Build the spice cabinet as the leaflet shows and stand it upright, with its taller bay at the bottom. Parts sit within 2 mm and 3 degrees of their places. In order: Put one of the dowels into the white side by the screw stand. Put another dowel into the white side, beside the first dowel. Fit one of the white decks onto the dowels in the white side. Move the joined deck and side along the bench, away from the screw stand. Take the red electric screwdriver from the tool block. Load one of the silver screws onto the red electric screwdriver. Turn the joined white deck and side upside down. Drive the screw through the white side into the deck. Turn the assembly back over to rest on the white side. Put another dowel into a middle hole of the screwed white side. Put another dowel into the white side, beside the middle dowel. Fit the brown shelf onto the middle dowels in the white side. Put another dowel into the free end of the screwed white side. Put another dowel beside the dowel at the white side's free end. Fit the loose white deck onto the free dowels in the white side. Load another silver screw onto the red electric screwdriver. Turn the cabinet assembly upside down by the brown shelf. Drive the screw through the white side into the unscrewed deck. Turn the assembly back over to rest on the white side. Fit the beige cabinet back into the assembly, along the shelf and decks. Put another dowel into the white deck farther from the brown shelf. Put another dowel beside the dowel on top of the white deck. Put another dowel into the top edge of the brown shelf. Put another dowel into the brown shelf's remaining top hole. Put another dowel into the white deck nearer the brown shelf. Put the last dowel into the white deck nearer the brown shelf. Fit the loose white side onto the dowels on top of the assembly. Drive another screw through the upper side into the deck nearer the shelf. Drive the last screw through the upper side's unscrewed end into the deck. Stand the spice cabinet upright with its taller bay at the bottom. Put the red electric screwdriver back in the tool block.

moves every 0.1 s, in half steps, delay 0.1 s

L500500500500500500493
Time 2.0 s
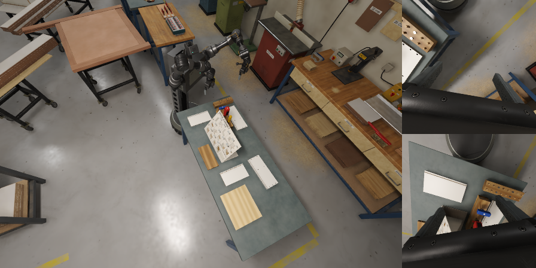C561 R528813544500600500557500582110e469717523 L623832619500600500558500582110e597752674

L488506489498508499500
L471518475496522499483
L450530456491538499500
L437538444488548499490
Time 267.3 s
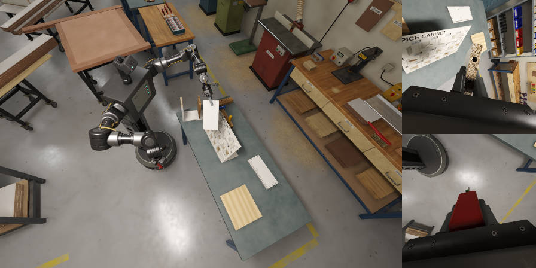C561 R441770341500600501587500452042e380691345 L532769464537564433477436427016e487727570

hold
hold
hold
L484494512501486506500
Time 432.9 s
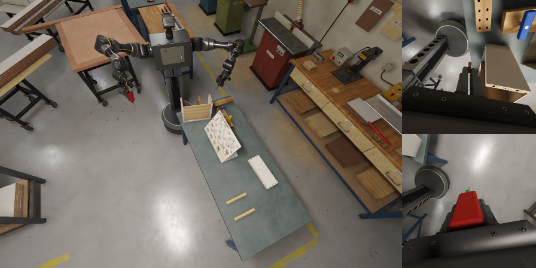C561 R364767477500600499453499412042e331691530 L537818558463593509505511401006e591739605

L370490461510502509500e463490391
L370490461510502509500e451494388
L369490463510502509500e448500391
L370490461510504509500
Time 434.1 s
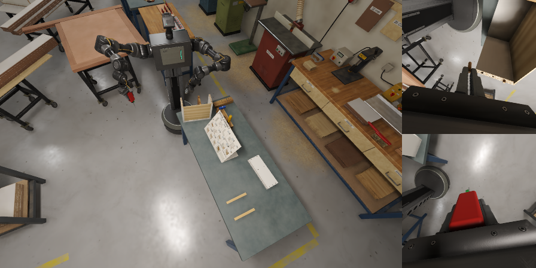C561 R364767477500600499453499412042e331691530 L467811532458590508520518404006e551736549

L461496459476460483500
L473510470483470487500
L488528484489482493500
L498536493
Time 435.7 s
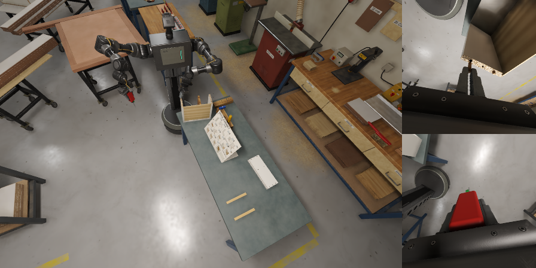C561 R364767477500600499453499412042e331691530 L459818524469594484545500411006e538738542

L502512501
L502510501
L501510502
hold
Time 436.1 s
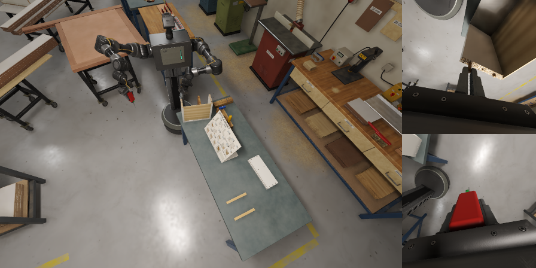C561 R364767477500600499453499412042e331691530 L459820524469594484545499411006e539740542

hold
L499498502
hold
hold
hold
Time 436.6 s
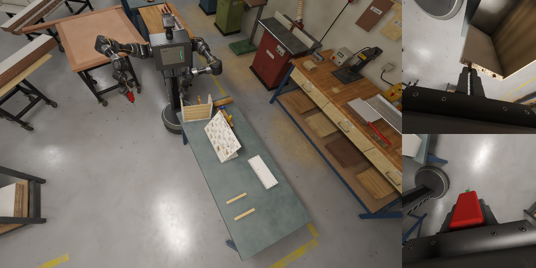C561 R364767477500600499453499412042e331691530 L459821524469594484545500411006e538740542

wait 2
L499500502
L501504502
L501510502
L501514502
L501516502
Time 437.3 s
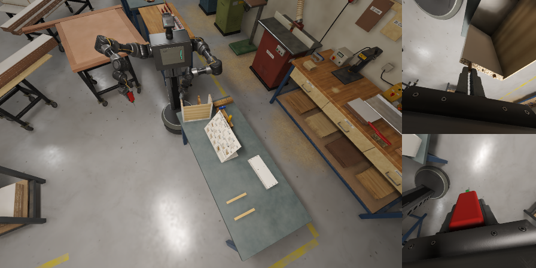C561 R364767477500600499453499412042e331691530 L459822524469594484545499411006e539741542

L501518502
L501520502
L501522502
L501524502
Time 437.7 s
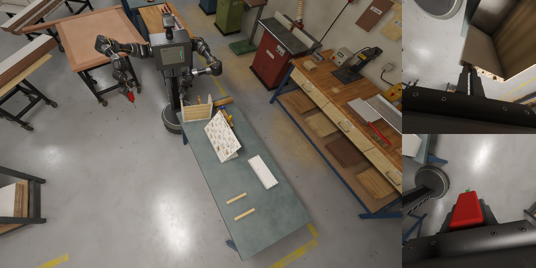C561 R364767477500600499453499412042e331691530 L459823524469594483545499411006e539742542

L501526502
L501526502
L501528502
L501500498500500500500
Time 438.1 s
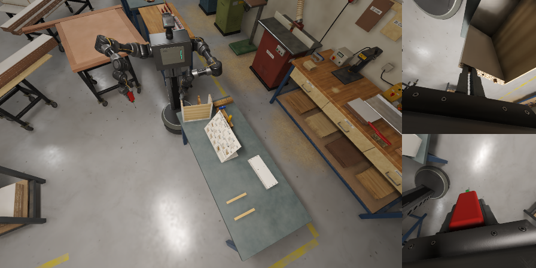C561 R364767477500600499453499412042e331691530 L459825524469594483546499411006e539743542

L500500500
hold
hold
hold
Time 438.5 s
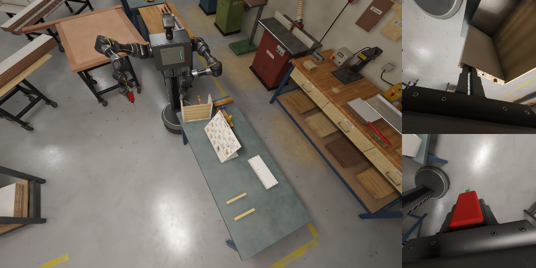C561 R364767477500600499453499412042e331691530 L459824524469594483545499411006e539743542

L501502502501500498500
L501502502502500499510
hold
hold
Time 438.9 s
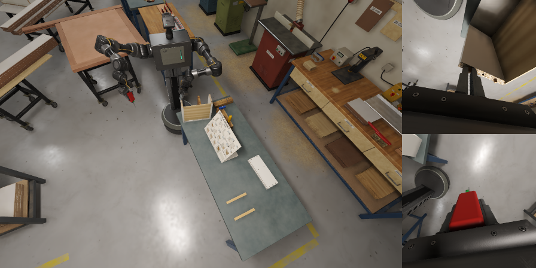C561 R364767477500600499453499412042e331691530 L459825524469594484545500411016e539743542

hold
L501498502
L503476505
L509450505
L537440516501504498500
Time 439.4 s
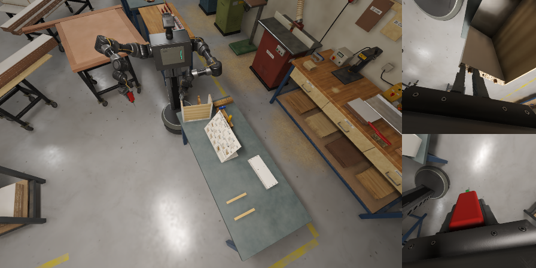C561 R364767477500600499453499412042e331691530 L459820524469594484545500411016e539740542

L570450531503506497500
L602462544505510497500e590462559
L619466550507510498500
L627476552507510498500
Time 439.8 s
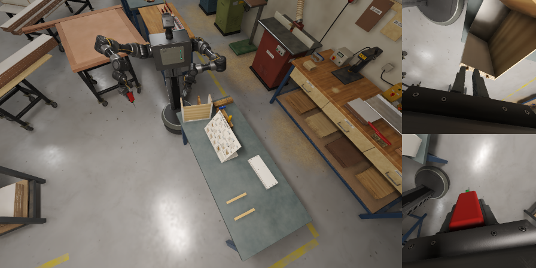C561 R363767477500600499453499412042e331691530 L473812530470595487541501409016e555732553

L626490554507512498500
L624504554507512498500
L622516553504512499500
L621526551504510501500e582522613
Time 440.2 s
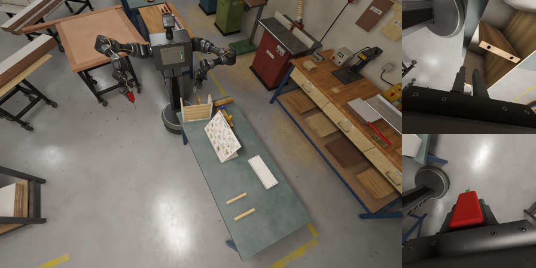C561 R364767477500600499453499412042e331691530 L501811542471595494533504406016e575734573

L622532553504512501500e574522617
L621536551504512501500
L621542551502510501500
L617546550499510502500
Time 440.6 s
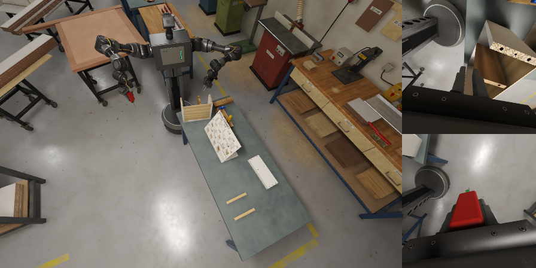C561 R364767477500600499453499412042e331691530 L522817551469595498527507404016e588739596

L613550549499510502500
L613554549499512502500
L612558546498512501500
L610564544498510501500e507518568
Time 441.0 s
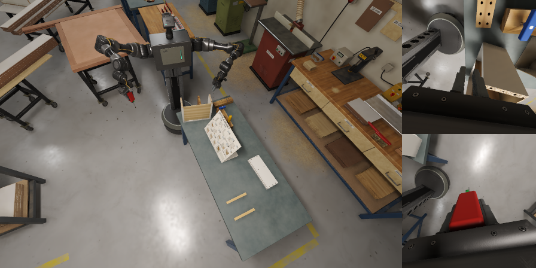C561 R364767477500600499453499412042e331691530 L545827560467594500520507402016e593746616

L608568543498510499500
L603574542496510499500
L597580540496510499500
L595588540496510499500
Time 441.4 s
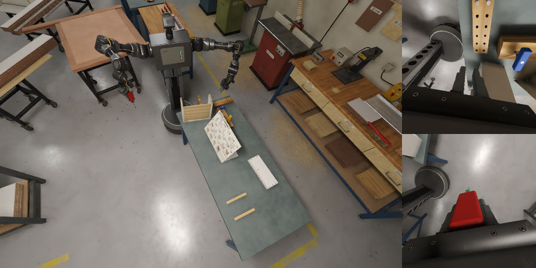C561 R364767477500600499453499412042e331691530 L566841569466594500513505401016e594750624

L592592537496508499500
L586592535494508498500
L579584531494508498500
L562568525497508497500
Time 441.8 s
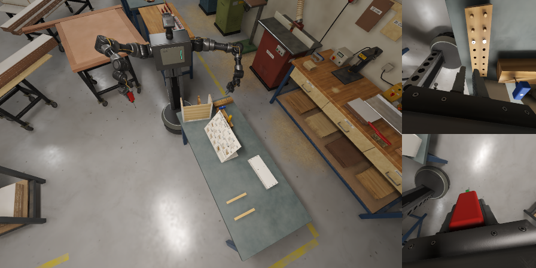C561 R364767477500600499453499412042e331691530 L584859576466594500507502400016e594756623

L545548518
L523524508
L509508505498500499500
hold
